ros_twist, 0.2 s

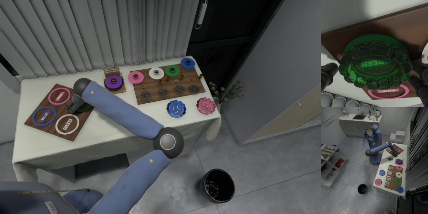R 610 287 943, 2 50 -87, -100 4 0, 133, tips 0 -79 177, 15 76 178, -15 77 178. Base. Camera 361 -397 1908, 45 25 -86, 58 -81 7

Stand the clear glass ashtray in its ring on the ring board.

twist: {linear: {x: 0.003, y: 0.000, z: 0.026}, angular: {x: 0.00, y: 0.00, z: 0.00}}
gripper: {position: 0.134}
thumb: {thumb_x: 0.000, thumb_y: 0.011, thumb_z: 0.000}
index: {index_x: 0.000, index_y: 0.000, index_z: 0.000}
middle: {middle_x: 0.000, middle_y: 0.000, middle_z: 0.000}
cmd_vel: {linear: {x: 0.000, y: 0.000}, angular: {z: 0.00}}
